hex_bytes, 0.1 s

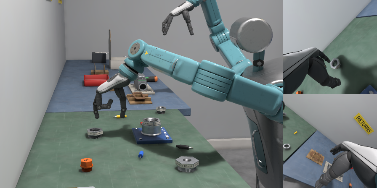R 162 89 1779, 0 100 0, -100 0 5, 96, tips 15 -12 123, 21 106 124, 4 106 125. L -100 321 1238, 1 100 0, 100 -1 6, 43, tips 15 -7 125, 15 -87 125, 6 -43 74. Base. Camera 397, 0 20 98, 100 0 0

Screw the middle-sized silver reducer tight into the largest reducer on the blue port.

80080080080080080000080080080080080080080080080081576784080380375F8CF800800800800800800800800800800800800
